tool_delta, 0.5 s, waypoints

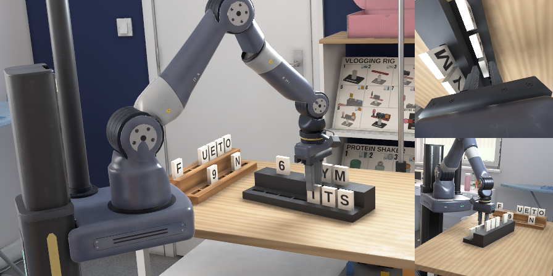R 246 598 1740, 0 100 0, -66 0 -75, 26. Base. Camera 1472, -2 25 97, 100 7 0

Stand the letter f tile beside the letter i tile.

R432520426500500466500 B500500500
